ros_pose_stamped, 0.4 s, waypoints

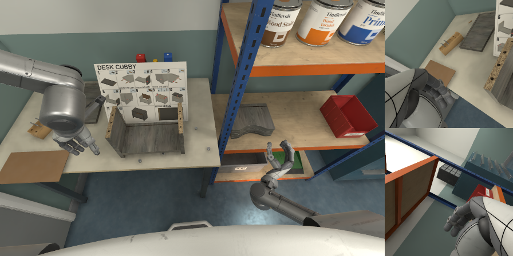R 454 -398 907, 98 0 21, 0 -100 1, 46, tips 14 20 134, 25 82 135, 6 82 135, -12 83 132. L 420 302 1058, -16 -14 -98, -44 -88 20, 45, tips 14 -20 134, 25 -81 135, 7 -82 135, -11 -83 132. Base. Head -5 56. Camera 125 -6 1571, 56 -5 -83, -9 -100 0
right_pose: {position: {x: 0.4537, y: -0.3980, z: 0.9073}, orientation: {x: 0.627, y: 0.003, z: 0.779, w: 0.004}}
right_gripper: {position: 0.0459}
right_thumb: {thumb_x: 0.0135, thumb_y: 0.0198, thumb_z: 0.1338}
right_index: {index_x: 0.0249, index_y: 0.0821, index_z: 0.1349}
right_middle: {middle_x: 0.0064, middle_y: 0.0818, middle_z: 0.1351}
right_ring: {ring_x: -0.0118, ring_y: 0.0826, ring_z: 0.1315}
left_pose: {position: {x: 0.4196, y: 0.3021, z: 1.0577}, orientation: {x: 0.967, y: -0.231, z: -0.061, w: 0.087}}
left_gripper: {position: 0.0450}
left_thumb: {thumb_x: 0.0136, thumb_y: -0.0204, thumb_z: 0.1343}
left_index: {index_x: 0.0249, index_y: -0.0814, index_z: 0.1353}
left_middle: {middle_x: 0.0067, middle_y: -0.0818, middle_z: 0.1352}
left_ring: {ring_x: -0.0112, ring_y: -0.0827, ring_z: 0.1316}
base: {forward: 0.0000, left: 0.0000, turn_left: 0.000}
head: {pan: -0.089, tilt: 0.976}

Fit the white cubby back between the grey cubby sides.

right_pose: {position: {x: 0.4538, y: -0.3977, z: 0.9073}, orientation: {x: 0.627, y: 0.002, z: 0.779, w: 0.004}}
right_gripper: {position: 0.0461}
right_thumb: {thumb_x: 0.0136, thumb_y: 0.0192, thumb_z: 0.1338}
right_middle: {middle_x: 0.0064, middle_y: 0.0819, middle_z: 0.1350}
right_ring: {ring_x: -0.0118, ring_y: 0.0827, ring_z: 0.1315}
left_pose: {position: {x: 0.3564, y: 0.3715, z: 0.9939}, orientation: {x: 0.970, y: -0.088, z: 0.063, w: 0.218}}
left_gripper: {position: 0.0453}
left_thumb: {thumb_x: 0.0136, thumb_y: -0.0198, thumb_z: 0.1346}
left_index: {index_x: 0.0249, index_y: -0.0812, index_z: 0.1354}
left_middle: {middle_x: 0.0068, middle_y: -0.0819, middle_z: 0.1353}
left_ring: {ring_x: -0.0112, ring_y: -0.0825, ring_z: 0.1315}
